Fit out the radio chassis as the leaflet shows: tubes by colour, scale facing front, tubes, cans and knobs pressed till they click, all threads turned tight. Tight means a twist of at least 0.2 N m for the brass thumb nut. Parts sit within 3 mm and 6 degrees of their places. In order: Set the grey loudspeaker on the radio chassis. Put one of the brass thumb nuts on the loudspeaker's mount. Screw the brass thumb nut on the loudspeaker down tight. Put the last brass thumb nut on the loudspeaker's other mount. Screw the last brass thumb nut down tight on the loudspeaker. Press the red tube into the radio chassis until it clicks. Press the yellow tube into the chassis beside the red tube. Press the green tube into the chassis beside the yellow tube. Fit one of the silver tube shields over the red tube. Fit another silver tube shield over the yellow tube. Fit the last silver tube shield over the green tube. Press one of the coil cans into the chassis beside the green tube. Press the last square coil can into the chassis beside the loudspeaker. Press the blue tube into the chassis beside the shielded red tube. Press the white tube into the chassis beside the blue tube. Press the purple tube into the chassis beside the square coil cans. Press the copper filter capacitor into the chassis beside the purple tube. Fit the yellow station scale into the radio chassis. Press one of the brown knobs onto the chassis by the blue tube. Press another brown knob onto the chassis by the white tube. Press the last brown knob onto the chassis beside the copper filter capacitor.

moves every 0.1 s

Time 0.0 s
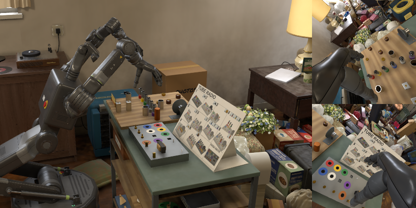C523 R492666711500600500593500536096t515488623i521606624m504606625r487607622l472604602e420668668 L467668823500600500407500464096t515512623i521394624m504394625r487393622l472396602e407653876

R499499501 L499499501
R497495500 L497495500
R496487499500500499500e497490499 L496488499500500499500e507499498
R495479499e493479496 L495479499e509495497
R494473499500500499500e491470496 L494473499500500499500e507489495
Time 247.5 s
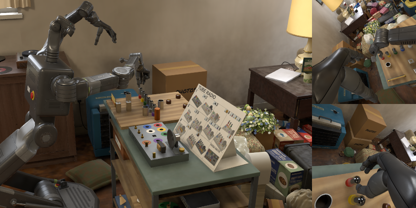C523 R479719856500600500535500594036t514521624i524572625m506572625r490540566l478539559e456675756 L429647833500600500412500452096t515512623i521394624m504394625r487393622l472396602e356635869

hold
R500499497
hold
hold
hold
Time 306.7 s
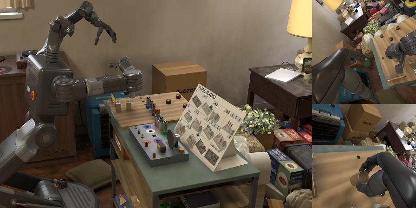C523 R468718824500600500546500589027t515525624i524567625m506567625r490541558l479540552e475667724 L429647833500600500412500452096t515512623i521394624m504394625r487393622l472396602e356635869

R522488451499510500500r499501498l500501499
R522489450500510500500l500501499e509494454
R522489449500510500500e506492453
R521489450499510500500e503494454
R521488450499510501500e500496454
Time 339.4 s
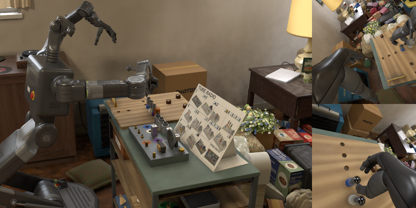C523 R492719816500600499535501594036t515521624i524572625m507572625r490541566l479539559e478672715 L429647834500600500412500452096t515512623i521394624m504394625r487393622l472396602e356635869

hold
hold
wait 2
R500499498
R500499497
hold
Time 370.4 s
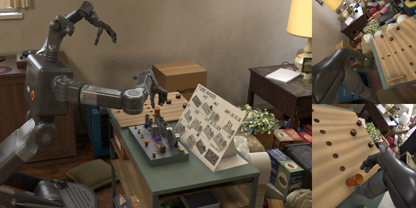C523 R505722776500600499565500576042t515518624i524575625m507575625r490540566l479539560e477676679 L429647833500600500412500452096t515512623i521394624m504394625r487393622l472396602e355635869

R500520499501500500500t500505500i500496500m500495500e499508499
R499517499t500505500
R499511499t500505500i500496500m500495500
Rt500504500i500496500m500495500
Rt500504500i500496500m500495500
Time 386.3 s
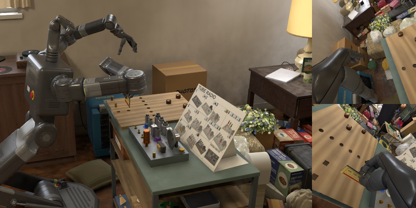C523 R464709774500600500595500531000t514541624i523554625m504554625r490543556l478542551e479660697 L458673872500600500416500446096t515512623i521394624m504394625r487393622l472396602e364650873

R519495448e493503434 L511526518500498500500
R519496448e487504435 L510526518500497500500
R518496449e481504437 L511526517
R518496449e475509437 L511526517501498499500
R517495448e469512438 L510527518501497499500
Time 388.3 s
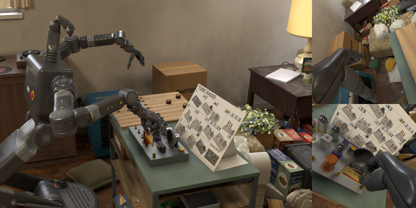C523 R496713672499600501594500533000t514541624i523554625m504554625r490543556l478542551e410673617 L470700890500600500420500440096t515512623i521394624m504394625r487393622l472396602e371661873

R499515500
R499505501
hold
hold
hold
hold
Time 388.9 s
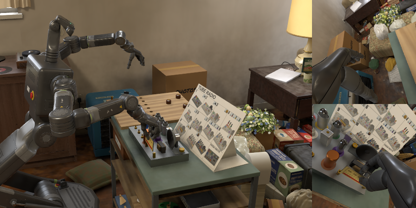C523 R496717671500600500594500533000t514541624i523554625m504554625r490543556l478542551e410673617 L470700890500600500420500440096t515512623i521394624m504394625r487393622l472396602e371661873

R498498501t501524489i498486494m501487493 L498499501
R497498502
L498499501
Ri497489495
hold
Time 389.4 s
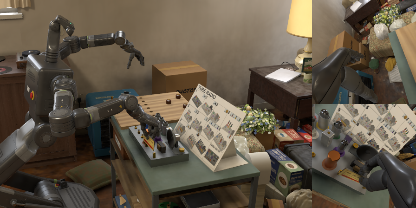C523 R496717672500600500594500533000t514540624i523552625m509554625r490543556l478542551e410673617 L470700890500600500420500440096t515512623i521394624m504394625r487393622l472396602e371661873

hold
R500499500500501499500
R500498500500503498500
R500498500499505497500t503524489m496486492
R500498500499506496500
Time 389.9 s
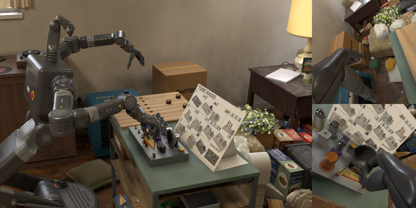C523 R496717672503600500596497528000t514540624i523553625m509554625r490543556l478542551e409673617 L470700890500600500420500440096t515512623i521394624m504394625r487393622l472396602e371661873

R500499501499506497500
R500499500499505497500e500504500
R500499500499503498500
hold
Rt504525489m496485492 L499499500
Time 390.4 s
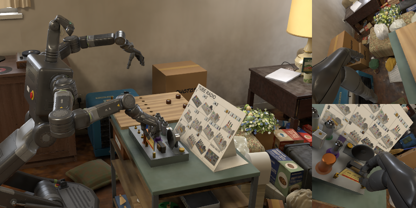C523 R497717672506600498597495522000t514540624i523553625m509554625r490543556l478542551e409674617 L470700890500600500420500440096t515512623i521394624m504394625r487393622l472396602e371661873

hold
hold
Rm501488493
R499499500501499500500
R499501501501498500500
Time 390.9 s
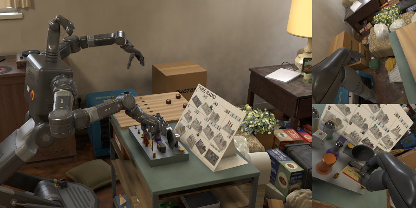C523 R497717672506600499597494523000t515540624i523554625m505553624r490543556l478542551e409674617 L470700890500600500420500440096t515512623i521394624m504394625r487393622l472396602e371661873

R499503500
R499504500
R499504500
R499504500
R498504500
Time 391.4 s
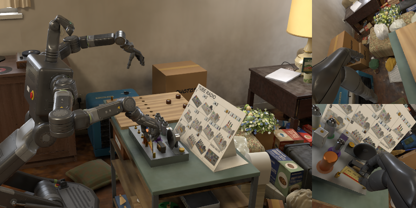C523 R497720672506600499597494524000t515540624i523554625m506553624r490543556l478542551e409674617 L470700890500600500420500440096t515512623i521394624m504394625r487393622l472396602e371661873

R498504500
R499505500
R500504500
R499504500
R499504500
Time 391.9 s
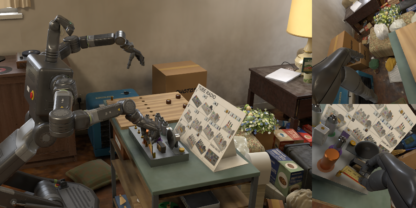C523 R497723672506600499597495524000t515540624i523554625m506553624r490543556l478542551e409673617 L470700890500600500420500440096t515512623i521394624m504394625r487393622l472396602e371661873

R499504500
R499504501
R499504500
R499504500
R499504500500500500500
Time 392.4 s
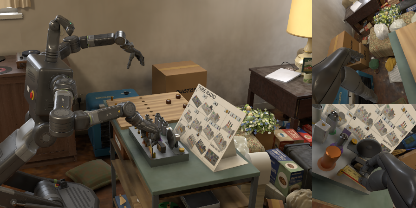C523 R497726672506600499597494524000t515540624i523554625m506553624r490543556l478542551e409673617 L470700890500600500420500440096t515512623i521394624m504394625r487393622l472396602e371661873

R499503500
R499498500
hold
hold
R499499500t502525489m499488493
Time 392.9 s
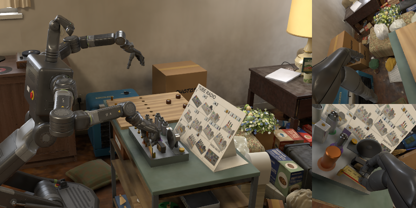C523 R497726672506600499597495524000t515540624i523554625m506553624r490543556l478542551e409673617 L470700890500600500420500440096t515512623i521394624m504394625r487393622l472396602e371661873

hold
hold
R499500500t501517493i499492497m500492496
Rt500504499i500498499m501498499
Rt500499500i500501500m501501500
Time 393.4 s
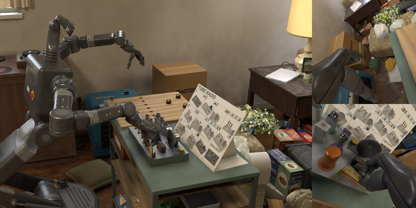C523 R497726672506600499597495524000t515539624i524554625m505554625r490543556l478542551e409673617 L470700890500600500420500440096t515512623i521394624m504394625r487393622l472396602e371661873

R499499500t500499500i499501500m500501500
R499494500t500498500i499502500m500502500
R499487500t500498500i500503500m500502500
R498480500t500493500i500507500m500507500r500499502l500499501
R498476501i501506500m500507500r500498504l501497503
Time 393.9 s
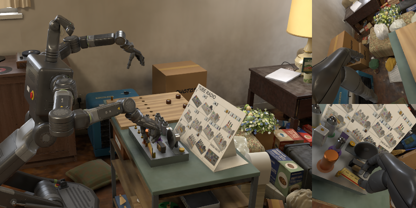C523 R497720672506600499597495524011t514533624i523560625m505559625r490542557l478541551e409673617 L470700890500600500420500440096t515512623i521394624m504394625r487393622l472396602e371661873

R499478501r500499503l501498505
R499484500t501498500m501502501r500499506
Ri500501500m501501501l500500502
R499497500r500499505l500500502
Rr500500502
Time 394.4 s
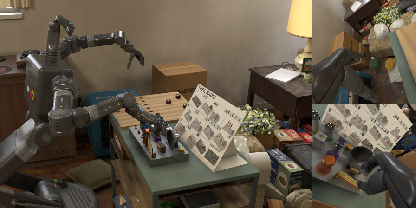C523 R497715672506600499597495524018t515530624i523563625m506563626r490540565l478539557e409673617 L470700890500600500420500440096t515512623i521394624m504394625r487393622l472396602e371661873

Rr500500502l501500502
hold
Rl500500502 Lr500502500
Li501500500m501500500r500520501l501508504
Rl500500501 Li502500500r501552487l503537506
Li502500500m502500500r502562457l507561486
Lr502540448l506552460
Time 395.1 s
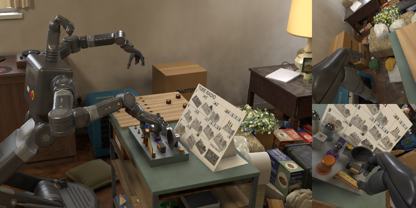C523 R497715672506600499597495524018t515530624i523563625m506563626r490540566l478539559e409672617 L470700890500600500420500440096t515512623i522395624m505394625r488434616l474422609e371661873

Lr502512462l504525456
Lr501501488l500503475
Lr500500498l501500492
Lr500500498l501500498 B500500499
Lr500499497l500500496 B502500491
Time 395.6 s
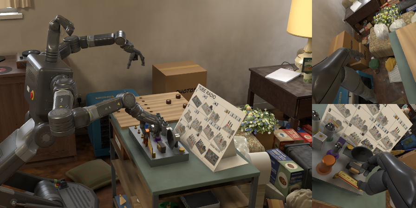C523 R497715672506600499597495524018t515530624i523563625m506563626r490540566l478539559e409672617 L470700890500600500420500440096t515512623i523394624m506394625r490460569l479462563e371661873

Lr500500498 B506500475
Lr500500499l500500498 B509500459
B512500446
B514500438
B515500436
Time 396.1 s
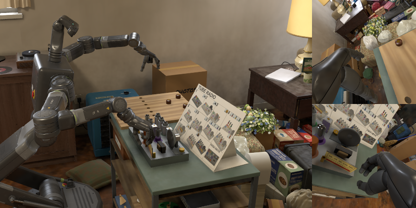C523 R489715652505600498600495507018t515530624i523563625m506563626r490540566l478539559e393672612 L498700872500600499411500454096t515512623i523394624m506394625r490460567l479461560e398661871

B514499439
B512499445
B509500459
B506500475
hold
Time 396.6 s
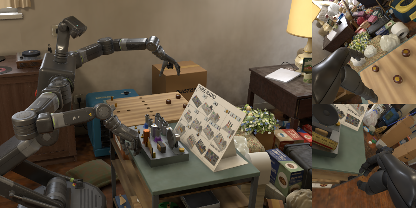C523 R476715632505600497599495490018t515530624i523563625m506563626r490540566l478539559e375673610 L524700847500600500404500470096t515512623i523394624m506394625r490460567l479461560e426661864

hold
hold
hold
hold
hold
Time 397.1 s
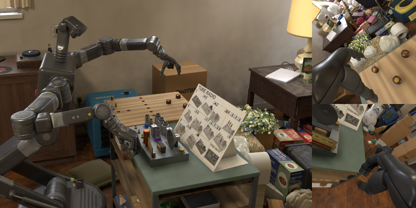C523 R476715632505600497599495489018t515530624i523563625m506563626r490540566l478539559e375672610 L524700847500600500404500470096t515512623i523394624m506394625r490460567l479461560e426661864

hold
L502506503t500499500i500503501m500501500
L505515505t500494501i500510501m500507500
L510525509500499500500t500488501i500514501m500512500
L514532511t500486501i501512500m500512500
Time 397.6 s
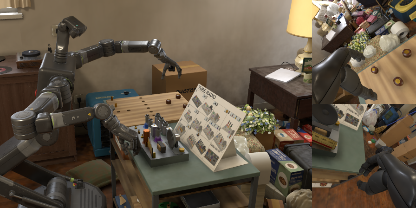C523 R476715632505600497599495490018t515530624i523563625m506563626r490540566l478539559e375672610 L527707849500600500405500470088t515506624i523405626m506401625r490460567l479461560e428664863

L516537512500498500500t500488500i501511500m500512500
L516539513t500489500i500511500m500512500
L515538513501498499500t500487500i500511500m500512500
L514534512t500488500i500505500m500512500e512514487
L511526509500499499500t500496500i500505500m500505500
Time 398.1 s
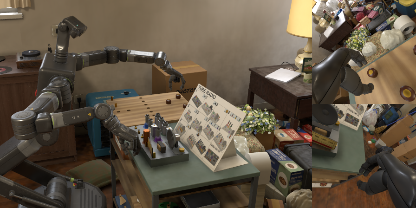C523 R476715632505600497599495490018t515530624i523563625m506563626r490540566l478539559e375672610 L536727855499600500405499467050t515486624i524421626m506420625r490460567l479461560e435673857

L507516506t500497500m500504500
L503508503r500500499
Lt501484498i499508499m500509498r500500498l500499498
L499499501t500499500i500501500m500501500r500500499l500499500
Lt500502500r500500501
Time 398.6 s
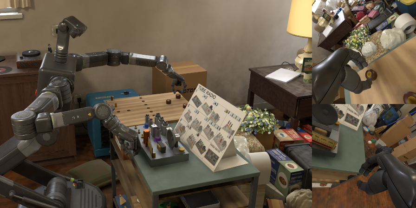C523 R476715632505600497599495490018t515530624i523563625m506563626r490540566l478539559e375672610 L538732856500600500406500467033t516476624i523428625m506428624r490460565l479461559e437676854

L499500501r500500501l500500501
L499506500
L499512499t500497500i500504500m500503500
L499516500t500495500i500506500m500505500
L500514501t500495500i500506500m500505500
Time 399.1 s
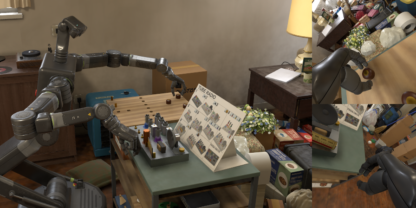C523 R476715632505600497599495489018t515530624i523563625m506563626r490540566l478539559e375672610 L538737856500600500406500467036t515479624i524429626m506428625r490460566l478460560e437678854

L500508500t500496500i500506500m500505500
L499502500t500496500i500506500m500505500
Lt500496500i500506500m500505500
Lt500501500i500501500m500505500
Lt500499500i500503500m500501500
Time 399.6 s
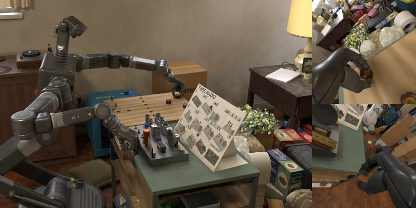C523 R476715632505600497599495490018t515530624i523563625m506563626r490540566l478539559e375672610 L538739856500600500406500467026t515476625i524435626m506434626r490460566l478460560e437679853

Lt501482495i499510497m500507497r500500498l500500499
Lt503468489i498516494m500512494r500500497l501500497
Lt503467488i497516494m499513494r500500497
L499497500t504468488i497517494m499514494r500500497l501500497
L498489499r500500497
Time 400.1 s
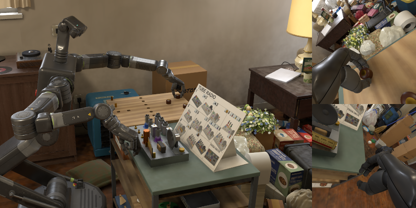C523 R476715632505600497599495489018t515530624i523563625m506563626r490540566l478539559e375672610 L538739856500600500406500467022t514473624i524436626m506436625r490460563l479460557e437679853

L497479496i497518494r500500497l500500498
L491475485500502500500r500500497l500500498
L484476472500505500500e489484514
L479482461500507500500t505467487i497519493m500515494r500499497l500499498
L477488455500507500500t505463485i497521492m500517493l500499498
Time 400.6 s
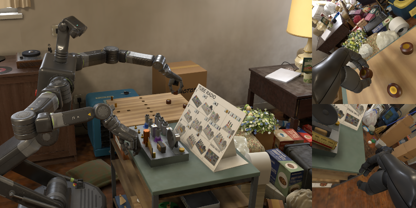C523 R476715632505600497599495490018t515530624i523563625m506563626r490540566l478539559e375672610 L533728845501600501404501473022t515473624i523436626m505436625r491460559l479460554e432673859

L476492453500507500500t506460481i497524490m500518491l500499498
L476492453499508501500t506458480i497525490m499519491r499499499
L476493453499508501500l500499499
L476492454500508501500r499499499e500494500
L476492454500508500500e502493498
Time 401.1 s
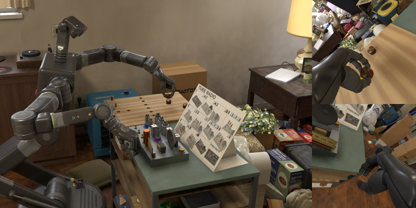C523 R476715632505600497599495489018t515530624i523563625m506563626r490540566l478539559e375673610 L521725822500600500401500485020t515472624i528437626m504438624r490459557l478459551e430671861

L476492453499508500500e504494496
L475493453499508501500i491526488m502517491r500498499
L475492453500508501500
L476492454500508500500
L476492454500508500500i504528489m502513494e513495486
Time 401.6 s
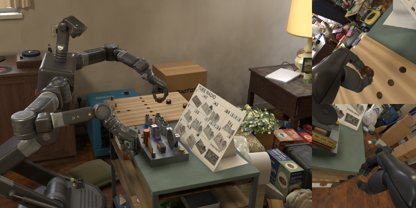C523 R476715632505600497599495489018t515530624i523563625m506563626r490540566l478539559e375672610 L507721794501600501400501501019t521471624i515434625m504441623r490457556l478458551e434669858

L476492454500508501500t498463483i505526490m502510495e514493485
L476492453499508501500t495465484e516494481
L476493454499507500500t493469487i504523491m500508496l500500499e516496480
L476492454500507500500t493471489i502522492m500507497e517495477
L476492454500508500500t497471489e517495474
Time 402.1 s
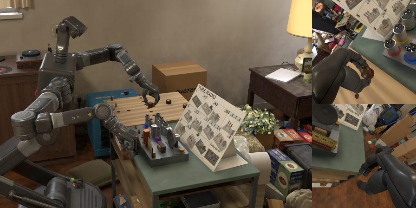C523 R476715632505600497599495490018t515530624i523563625m506563626r490540566l478539559e375673610 L496717771500600500401500514020t514472624i523435626m506438624r490457555l478458551e442666847

L476492454500508500500t503471489i497520493m500510496e517495472
L476492454499508500500t508472490i496518494m499512495e517495469
L476493454499508501500t510472490e516495467
L476493454500508500500t511472489i496518493l501500501
L477496456500507500500
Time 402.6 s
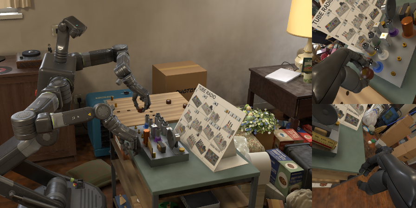C523 R476715632505600497599495489018t515530624i523563625m506563626r490540566l478539559e375672610 L482713743500600500405500530020t511472623i524436626m506437625r490456555l478458550e451663830

L483514468500505500500
L490531483500503500500
L496533495t506469488i497522492e503518493
L499524500t506471489i497521492m500510496e501512498
L499512501
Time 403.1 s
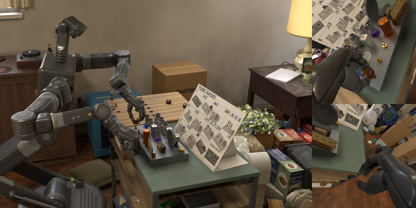C523 R476715632505600497599495490018t515530624i523563625m506563626r490540566l478539559e375672610 L477726734500600501406500535019t514472624i526435626m506439624r490456556l478458551e454670822

Lm500508496
hold
hold
hold
L500499503498500498500
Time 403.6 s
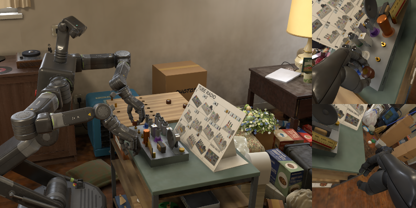C523 R476715632505600497599495489018t515530624i523563625m506563626r490540566l478539559e375672610 L477727734500600500406500535020t514472624i526435626m506439624r490456556l478458551e454670822

L500499504497500497500
L499500504497500497500
L499500504497500497500t507471489i495522492m500508497
L500501503
L500503502499500499500
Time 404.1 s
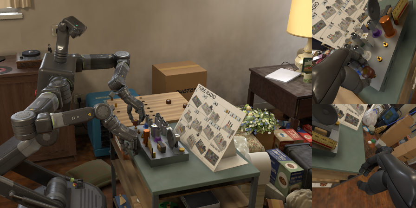C523 R476715632505600497599495490018t515530624i523563625m506563626r490540566l478539559e375672610 L478727735505600496406506534020t515472624i526435626m506439624r490456556l478458551e453672826

L499505500
L499505500
L499505500t505468487i495524490
L500505500t505469488i495523491m500507497
L500505501t505468487i495524490
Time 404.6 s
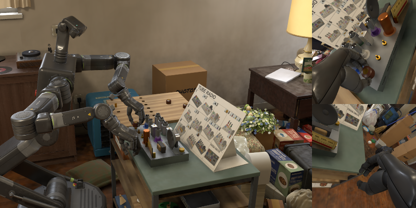C523 R476715632505600497599495490018t515530624i523563625m506563626r490540566l478539559e375672610 L477730735505600495406506534020t516472624i525435626m506440624r490456556l478458551e453675826

L500505501t505464484i496526489m500509496
L500505500t505465485i497525489
L499505500t504468487i496524490m500506497
L499507500t507465485i492525489m500506497
L500509500t509461481i492528487m500509496
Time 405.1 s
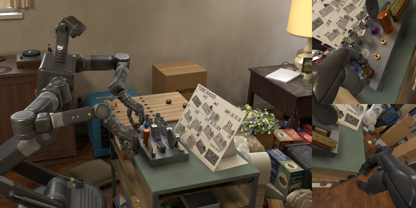C523 R476715632505600497599495490018t515530624i523563625m506563626r490540566l478539559e375672610 L477732735506600495406507534018t513471623i526435626m505441623r490456556l478458551e452676826

L500511501t510460480
L500512501t507460481i497525491m500513493
hold
L500499500
hold
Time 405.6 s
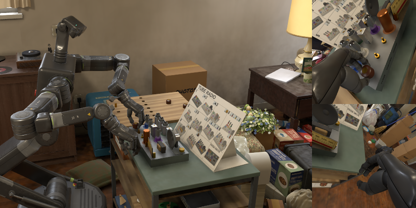C523 R476715632505600497599495490018t515530624i523563625m506563626r490540566l478539559e375672610 L478733736505600495406507534014t512469623i529435626m505445621r490456556l478458551e452677826

hold
hold
hold
hold
L499499498t505477492i495513496m500505498
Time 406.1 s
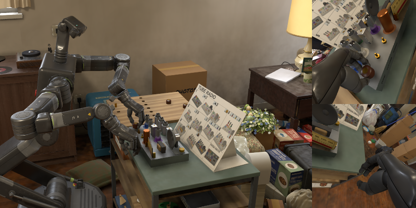C523 R476715632505600497599495489018t515530624i523563625m506563626r490540566l478539559e375672610 L478732736505600495406507534014t511469623i529436626m505445621r490456556l478458551e452677826

Lt501498500i499501500m500501500
Lt500501500i500499500m500499500
L499498499t501501500i500499500m500498500
L499489499t501501500i500498500m500497500
L499477499t501501500i500497500m500497500
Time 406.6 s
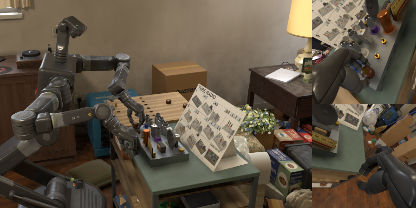C523 R476715632505600497599495489018t515530624i523563625m506563626r490540566l478539559e375672610 L478732735505600496406506534019t511473624i529434626m505443622r490456556l478458551e453676826

L499463500t502506500i499493499m501490501r500501502l500501501
L500454502t504510500i497491499m501483502r500503504l501502505e500471501
L508457511500498500500t503508500m501486502r500502507l500501504e497471508
L518467522501496501500t502503501i497497500m501493502r500501503l500501503
L527485533501495501500i498500500m501498501r500500502l501502503
